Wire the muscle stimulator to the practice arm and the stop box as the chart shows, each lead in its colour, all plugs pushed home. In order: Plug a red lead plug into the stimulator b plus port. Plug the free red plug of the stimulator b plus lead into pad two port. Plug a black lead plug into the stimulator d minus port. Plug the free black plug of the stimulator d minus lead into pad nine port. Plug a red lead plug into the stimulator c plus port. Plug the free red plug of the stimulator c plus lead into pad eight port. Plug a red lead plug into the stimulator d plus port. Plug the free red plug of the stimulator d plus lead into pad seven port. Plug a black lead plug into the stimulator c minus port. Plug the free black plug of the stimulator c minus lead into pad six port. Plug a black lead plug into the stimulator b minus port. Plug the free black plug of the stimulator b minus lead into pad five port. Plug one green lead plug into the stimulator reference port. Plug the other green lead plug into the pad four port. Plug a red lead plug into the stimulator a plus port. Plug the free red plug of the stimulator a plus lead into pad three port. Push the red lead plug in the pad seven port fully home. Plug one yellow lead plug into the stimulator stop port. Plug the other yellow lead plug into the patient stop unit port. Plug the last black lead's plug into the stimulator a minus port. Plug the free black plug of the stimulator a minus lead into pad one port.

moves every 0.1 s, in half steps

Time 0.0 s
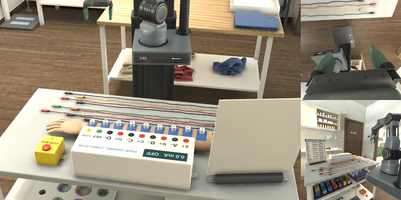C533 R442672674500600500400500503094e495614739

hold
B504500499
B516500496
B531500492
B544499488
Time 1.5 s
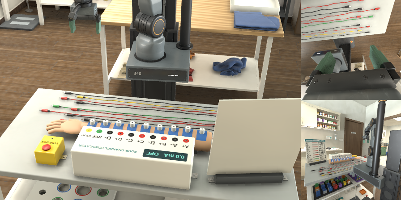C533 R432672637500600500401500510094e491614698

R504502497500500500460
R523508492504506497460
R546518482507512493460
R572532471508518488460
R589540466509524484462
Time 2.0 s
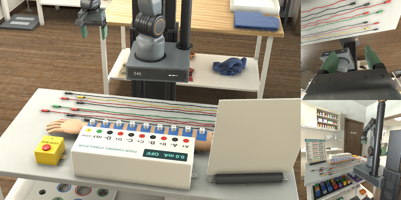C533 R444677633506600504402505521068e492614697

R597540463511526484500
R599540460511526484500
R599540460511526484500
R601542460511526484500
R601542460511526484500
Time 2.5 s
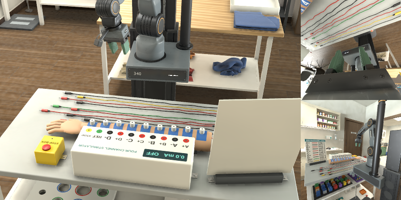C533 R471688622522597512412515545043e492615691

R597540461511526484500
R599540460511526482500
R598540458511526482500
R598540458511528484500
R598540458511528484500
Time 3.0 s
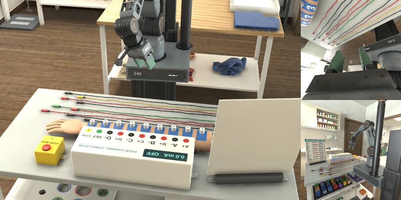C533 R498699611539591515428520567043e493618680

R600540458511526484500
R598540458509526484500
R596540457509528482500
R598540456511528482500
R598540456511526484500
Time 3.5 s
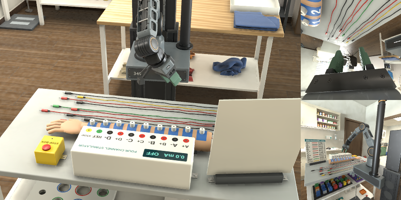C533 R524710600556582513450521584043e497624667

R598540456509526484500
R596538457509526484500
R598540456509528484500
R598540454509528484500
R596540455511528482500
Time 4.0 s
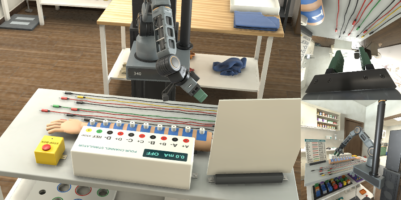C533 R551721588569572506475517595043e506633654

R596540455511528482500
R596542455509528484500
R596544457509526484500
R592546457509526484500
R588552458509528484500
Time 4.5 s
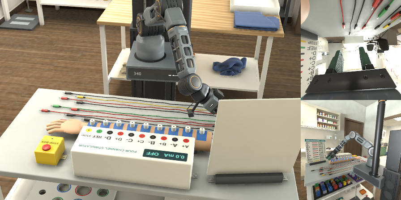C533 R577732577579561495500508600043e517648644

R584558461509528484500
R568562470510524486500
R549560479508520486500
R528548487505514491500
R515536493
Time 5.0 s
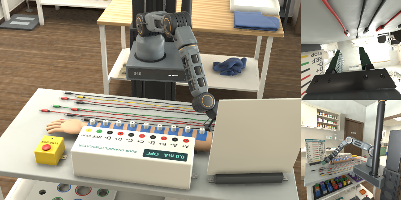C533 R591747571583553486517499598043e526664638

R505518495
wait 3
R500500500
hold
hold
R504510499500502500474
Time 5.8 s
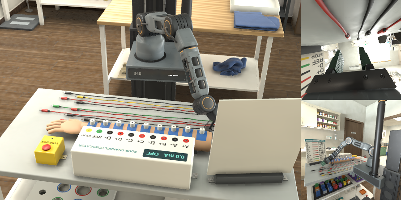C533 R592749571583553485518500598043e526666637

R508522497
R510530496500502500500
R508530499500502500500
R504524499
R500518500
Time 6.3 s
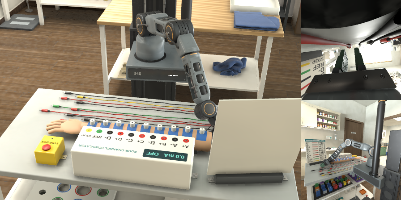C533 R593756570583553484519500598017e528672636

hold
R500502500
hold
hold
R500502500
R500506500
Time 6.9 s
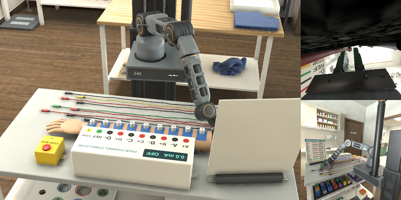C533 R593757570583553484519500598017e528673636

R500508500
R498510500
R498510500
R500500500
hold
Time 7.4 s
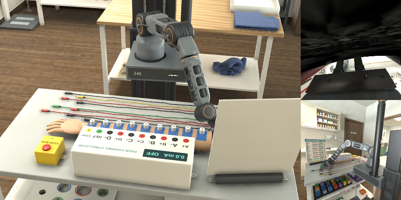C533 R593758570583553484520500598017e528674636

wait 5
R500502500500500500482
hold
hold
hold
hold
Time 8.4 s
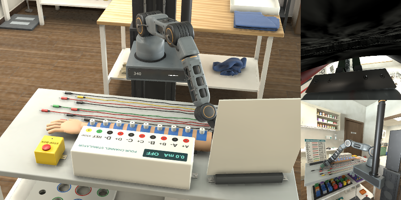C533 R593758570583553483520500598010e528674636

hold
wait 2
R518488497
R539468493
R557444490
R565426487
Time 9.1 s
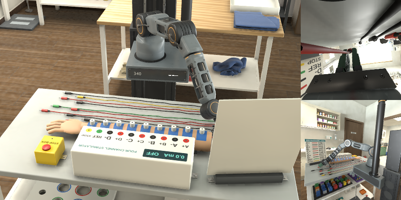C533 R601752569583553484519500598010e531673637

R559416490498500502500
R549412491495496505500
R532412494490490514500
R516418499487482521500
R490426504486480525500
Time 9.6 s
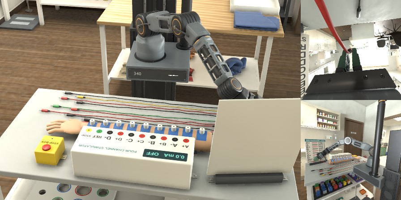C533 R612729567579560486512508599010e535665642

R467432508486480527500
R447444511484480527500
R433456512484478527500
R423468512487478529500
R417476515487480529500
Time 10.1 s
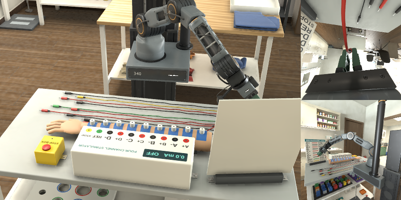C533 R597715570564577490489522597010e529651647

R415482515484480527500
R415484515484480527500
R415488513487478529500
R415488513487478529500
R413488511484478527500
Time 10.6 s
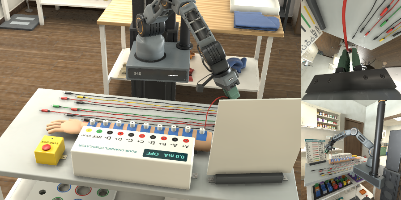C533 R575710573544589488465529589010e521639653

R412490505484480527500
R413490499486480527500
R414492495487480529500
R413492489485480529500
R413494481484480527500
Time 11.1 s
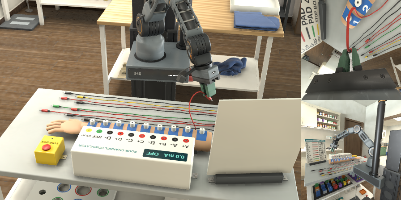C533 R551707573523595481442529576010e515632658

R416496472486478527500
R419498466487478529500
R423498457485480529500
R428500450484480527500
R433506445484480527500
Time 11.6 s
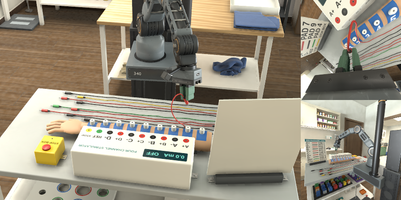C533 R530706563503595470422521559010e510633656

R435508442484480527500
R437514442484480527500
R441522441484480527500
R448536444484480527500
R457548453484480525500
